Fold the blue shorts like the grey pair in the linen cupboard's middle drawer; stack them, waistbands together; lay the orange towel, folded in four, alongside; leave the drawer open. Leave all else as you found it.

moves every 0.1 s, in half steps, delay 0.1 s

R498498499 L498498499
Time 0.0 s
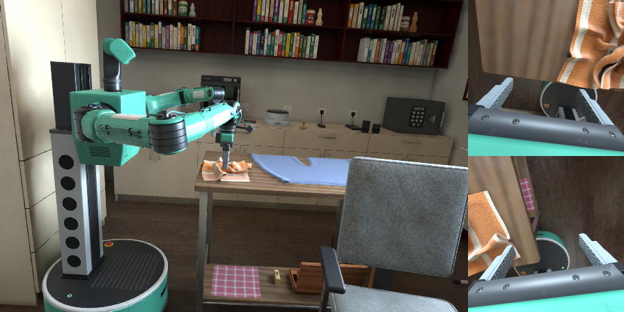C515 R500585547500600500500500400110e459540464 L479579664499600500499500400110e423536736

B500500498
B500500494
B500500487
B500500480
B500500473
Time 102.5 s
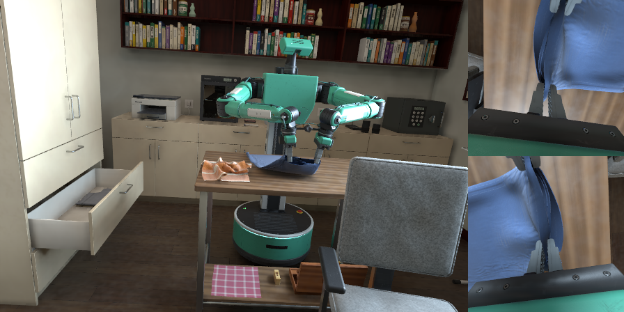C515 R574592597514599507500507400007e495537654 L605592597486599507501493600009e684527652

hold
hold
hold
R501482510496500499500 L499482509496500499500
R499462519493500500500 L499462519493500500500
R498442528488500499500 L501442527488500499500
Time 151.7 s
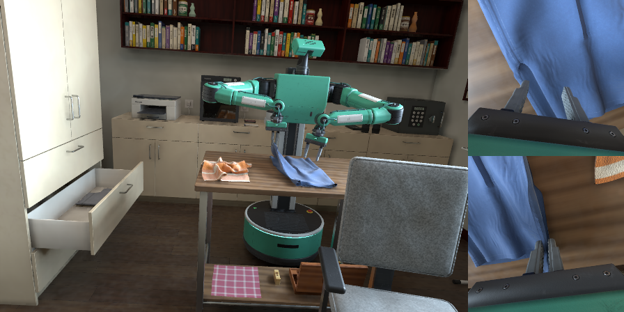C515 R564590671500600500400500500009e473523683 L614603657484599495411488545052e715534662

L499498509506464494495e486500493
L498498506507464493500
L498500506509466494495
L499498504508466496500
L497500505508470496500
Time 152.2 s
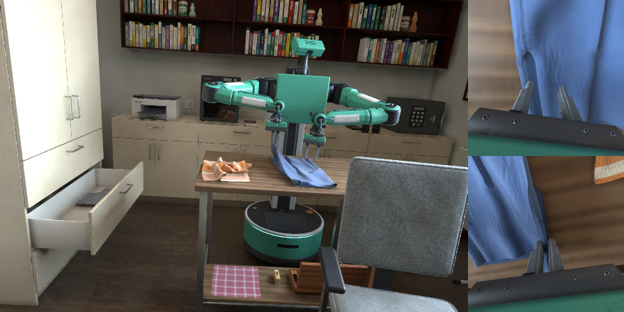C515 R564590671500600500400500500009e473523683 L613603658491600498401491512042e710535660

L497512505505482496500
L496524502
L494532501
L494536501499500502500
L494532501
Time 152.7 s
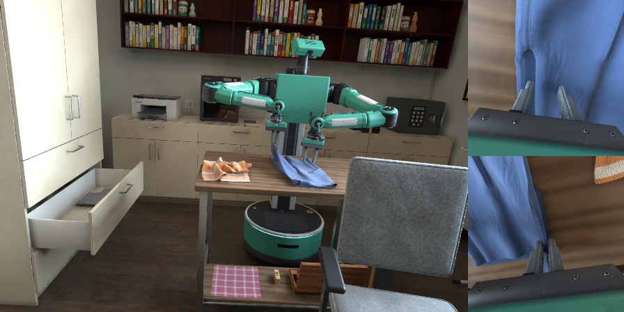C515 R564590671500600500400500500009e473523683 L612609658493600500400493501042e707539660

L496522502e491508499
L499510502
hold
hold
L501498503
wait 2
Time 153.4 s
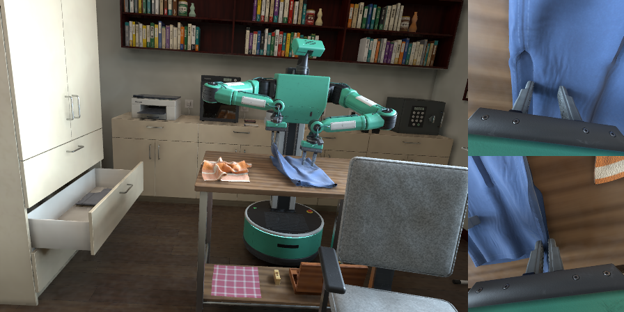C515 R564590671500600500400500500009e473523683 L611613658493600500400493500042e706541660

L502500501501500496500
L502500501500500493500
L502500501499500490500
L503500502499500490500
hold
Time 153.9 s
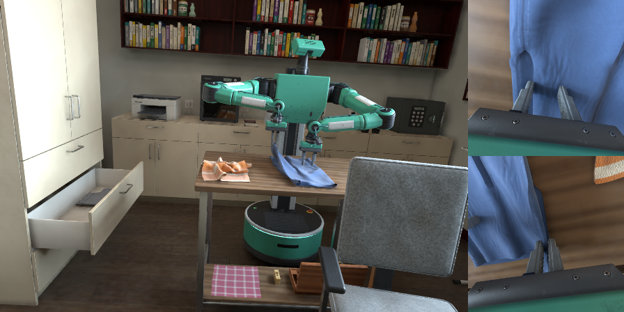C515 R564590671500600500400500500009e473523683 L611613658499600500400499501042e704540659

hold
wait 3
L502502501
hold
L503500502
hold
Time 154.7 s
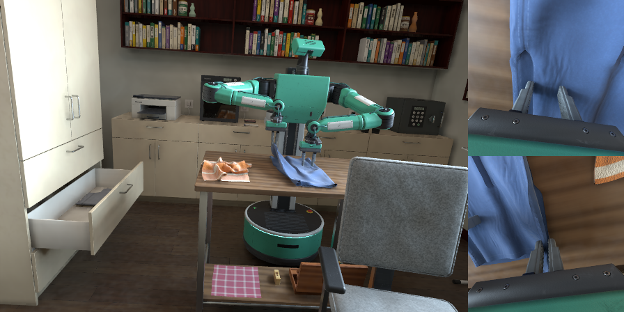C515 R564590671500600500400500500009e473523683 L612613658500600500400500501042e703540658

hold
hold
L499500502500500500495
L496500502
L494500501
L494500501500500500495
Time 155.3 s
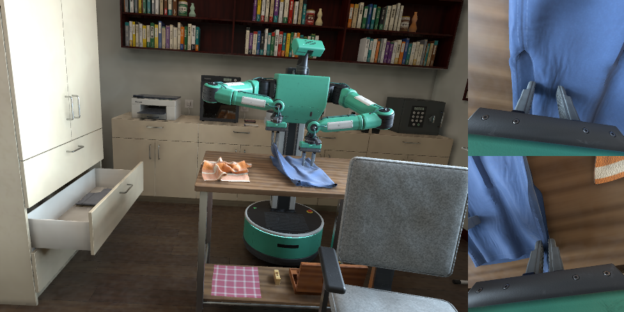C515 R564590671500600500400500500009e473523683 L611613658500600500400500501037e702540658

L493500503
L493500503500500500495
L493500503
L494500501500500500495
L493500500
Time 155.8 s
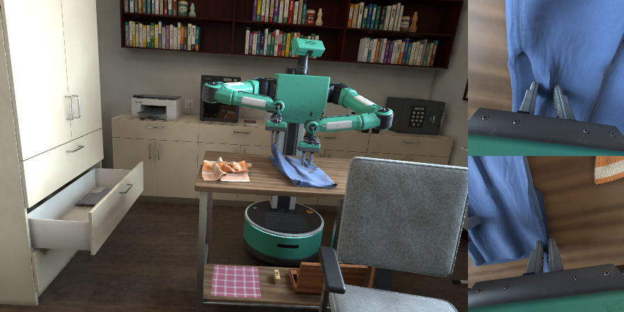C515 R564590671500600500400500500009e473523683 L610613659500600500400500500023e701541658

L493500500500500500495
hold
L499500502499500502495
hold
L501500503500500500496
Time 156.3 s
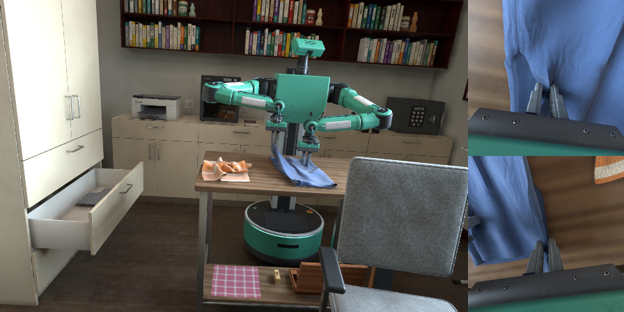C515 R564590671500600500400500500009e473523683 L608613658500600500400500500014e700541658

hold
L499500502500500500497
hold
L502500501500500500497
hold
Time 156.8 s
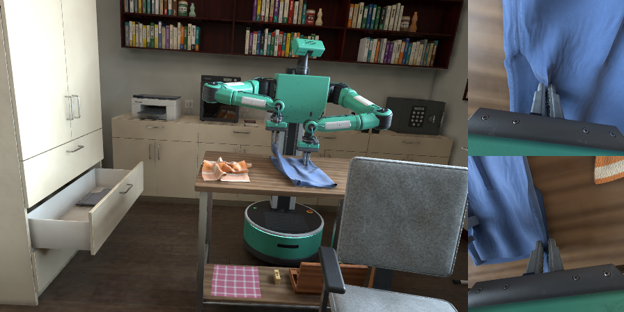C515 R564590671500600500400500500009e473523683 L608613658500600500400500500003e699541658

hold
hold
hold
L500500500499500502505
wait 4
R497502501 L502490501
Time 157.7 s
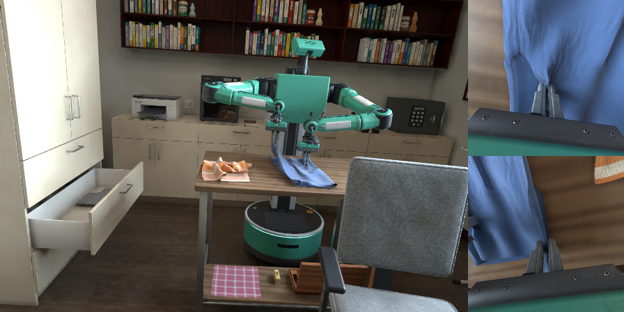C515 R564590671500600500400500500009e473523683 L608613658500600500400500500004e700541658

R494506501 L503480502
R491512503 L506470502
R491516503 L508466503
R492516502 L512468503
R494518501 L515474503
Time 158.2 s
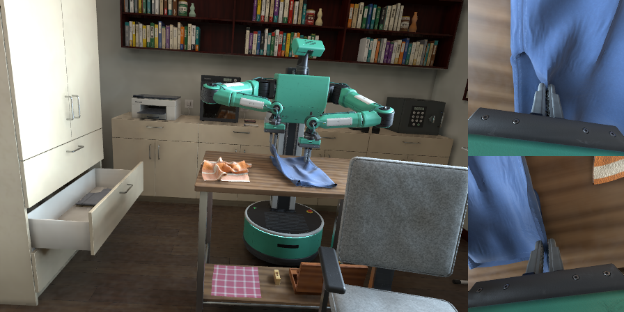C515 R562593671500600500400500500009e471524685 L610607659499600500400499500004e701538658

R498520503 L518484502
R501520503 L522494503501500498500
R504522501 L531498504e524488507
R509524501 L535500505
R508526503 L534500504
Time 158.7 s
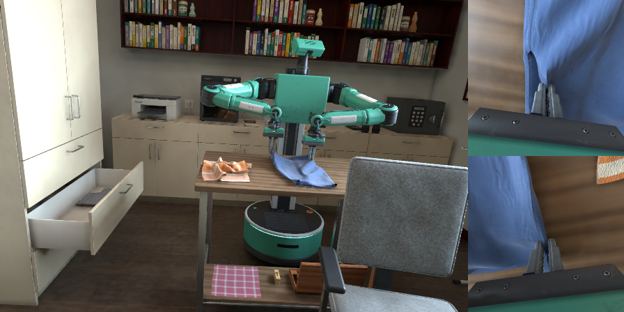C515 R562599671500600500400500500009e471527686 L616604659500600500400500500004e706535659

R506526502 L527504503
R503526502 L515508503
R502528501 L506514502
R499524502 L499520502
R497522501e503506499 L496522502
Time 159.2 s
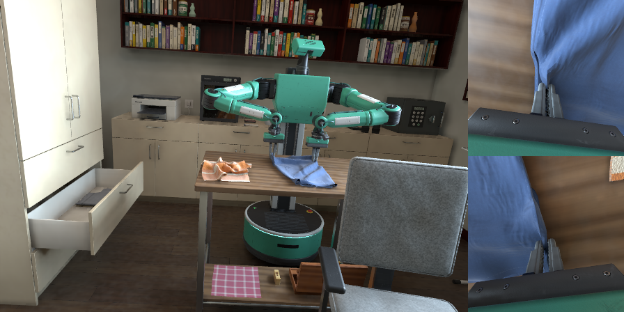C515 R563607671500600500400500500009e473532685 L620607659500600500400500500004e711536661

R496518502 L496520502
R499512502 L497514501
L499506502
R501500503
hold
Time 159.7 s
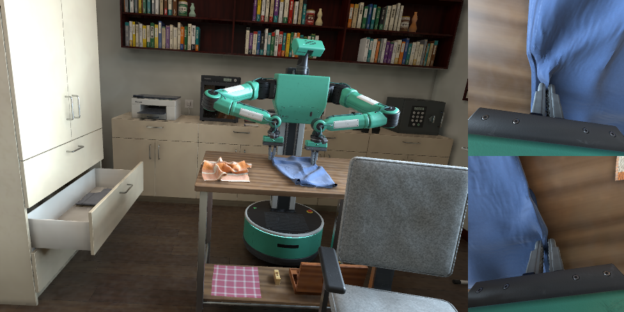C515 R562611671500600500400500500009e473533685 L619611659500600500400500500004e710538661

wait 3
R502502501500500500511 L502502501500500500513
R502506501 L502504501
L502504501
R497500501 L503500502
R484498502 L515500503
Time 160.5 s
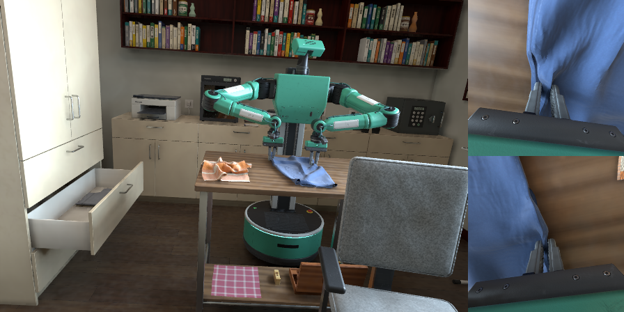C515 R562612671500600500400500500009e473534685 L619612659500600501400500500017e710539661

R469498503 L531498501
R462498503 L539498502
R460496502499500502506 L542494502500500500506
R464484500 L540482501
R471468497500500500504 L533468501500502500504e531472511
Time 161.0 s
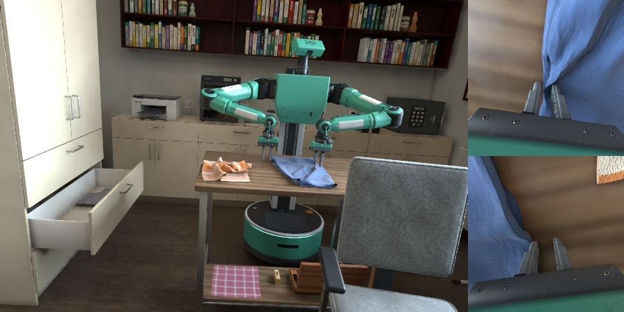C515 R554611671500600500400500500026e467532692 L627612659500600501400500500023e717538665

R483464493500492500500 L521466497498508499500
R494468491500484500507 L509470494498516499509
R500466486500476500500e503474492 L505468489500526500500
R501458481502468501507 L505462486500532500508
R502458479501464503500 L505462486500534500500
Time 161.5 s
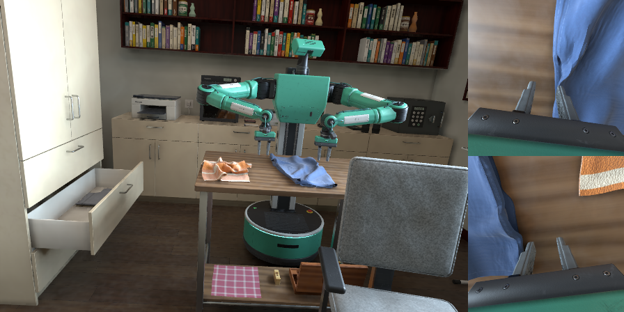C515 R550603669501600500401501489037e463526696 L632604658500600500401500512036e722531666

R502464479500464500506 L505468486500536500507
R501474477500466500500 L503478485500536500500
R501484477500466500503 L502486487500534500500
R501492477500464500500 L500492486500534500500
R502494475500464500500 L501494484500536500505
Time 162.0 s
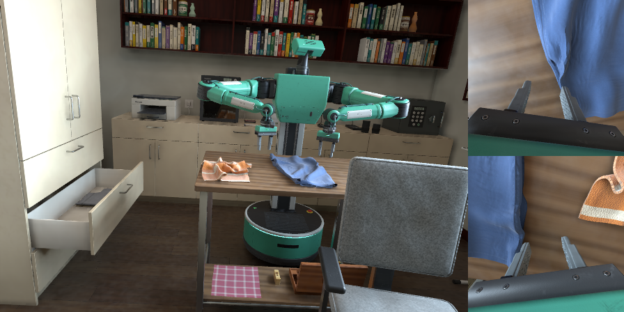C515 R550595662500600500410500457053e464521693 L632596653500600500410500544051e723526666

R504496476500466500500 L500496483498536499500e496488495
R506496477499466502504 L498496484498534499500e494486494
R507496476499466502500 L498496484500534500500
R508496474500464500503e511492483 L498496484500534500504
R510496475500464500500e515492481 L498496484500536500500
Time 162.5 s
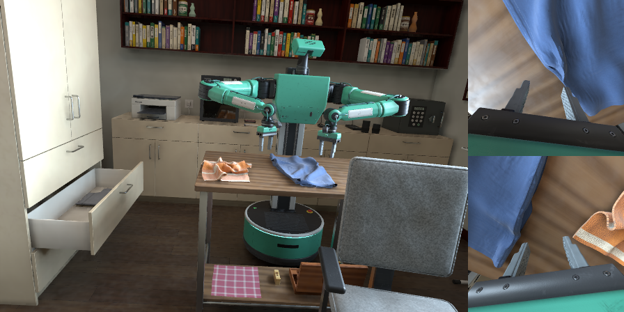C515 R551594655500600500429500430057e467520690 L632596648500600500430500571056e722523665

R510496475500466500500e515494481 L498496484500536500503
R511498476500466500500 L497498483500534500500
R511498473500466500504 L497498483497534501500
R511496473500464500500 L497496483497534501500
R512496475500464500503 L494498484500534500505
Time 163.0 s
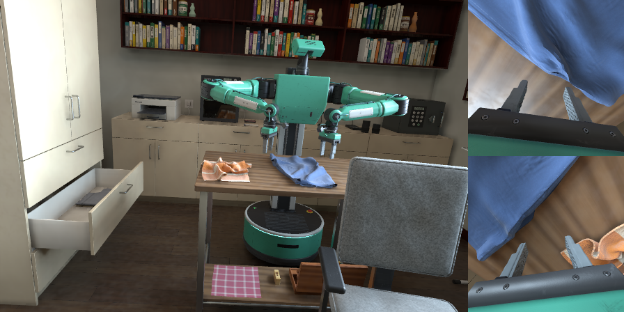C515 R553594647500600501456501410064e471519685 L631595643500600500457500590063e720522664

R515498474497466501500 L494498484500536500500
R516498472497466501500 L494498484500534500500
R515498474500468500500 L494498484500532500500e490492493
R513496477500472500500e521492480 L493498486500528500500
R510496482500478500500e514492486 L495498489498522499500
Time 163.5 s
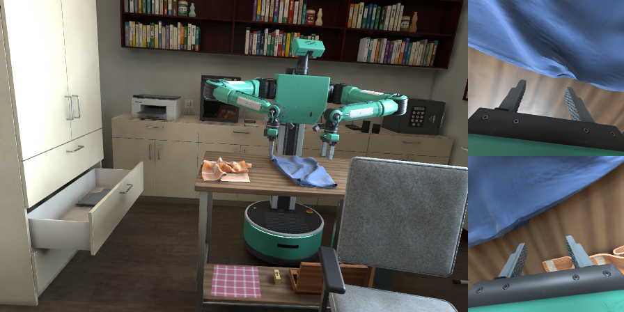C515 R557594640500600500487500401067e475519680 L630595638500600501488499599068e717522662

R506498487500484500503 L497498493498516499503
R505500496
L500498500500502500500
hold
hold
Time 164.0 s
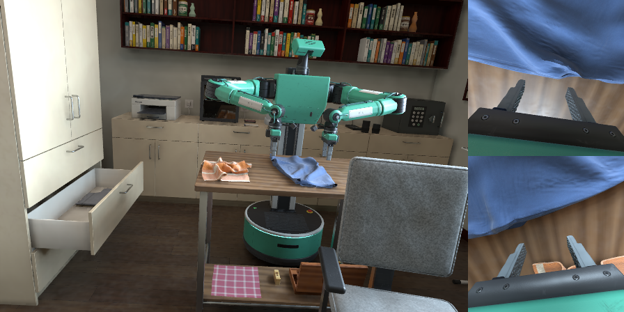C515 R559594637500600500499500400070e478518678 L629595636500600500500500600071e716521661

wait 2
R509502501 L499504502
R519508501 L494512501
R527514499 L493520500
R531518497 L494524498
R532520500 L494526498
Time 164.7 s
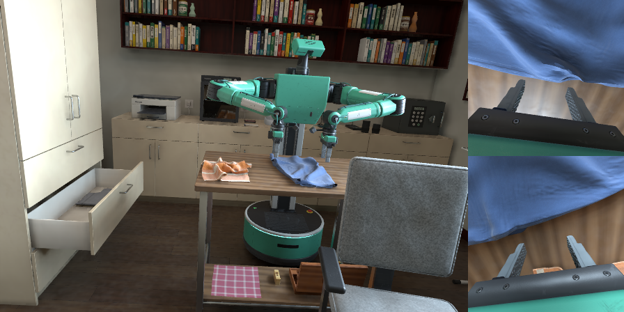C515 R563596636500600500499500400070e480519676 L627598636501600500500500600071e715522661

R529522500 L493526500
R524524500 L493524500499500502500
R522524500 L493524500
R519526501 L494524501
R516528501 L496524502
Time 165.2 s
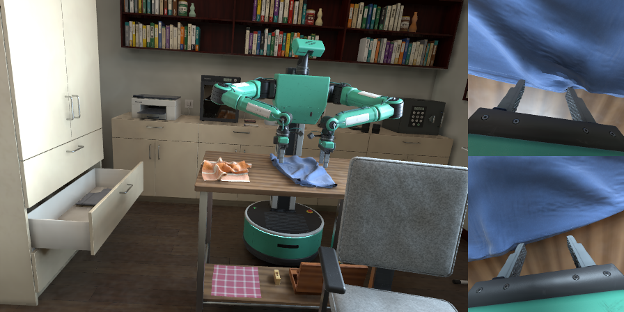C515 R570603636500600500499500400070e486523671 L625606635500600500500500600071e712527660

R513528502 L497524501
R511530502 L497524501
R509530501 L498522503
R506528502e512508493 L499520502
R505522503e511510495 L499516502
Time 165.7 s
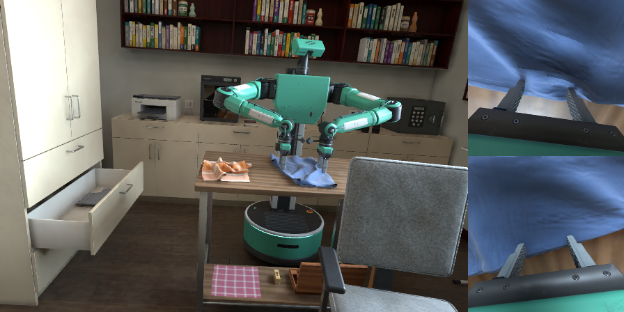C515 R573611635500600500499500400070e490528669 L625612635500600500500500600071e711531660

R503514502e507510497 L499510502
R502508501 L501506503
hold
L499506502
hold
hold
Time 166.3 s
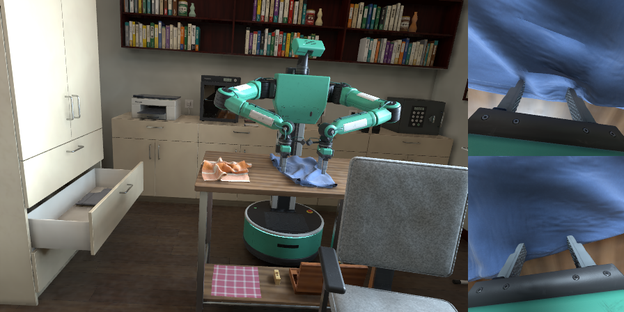C515 R573613635500600500499500400070e491529669 L624614635500600500500500600071e710532660

R501508503500498500494 L501506503500500500494
hold
hold
L500506500
R499508502500500500494 L500506500498500499494
hold
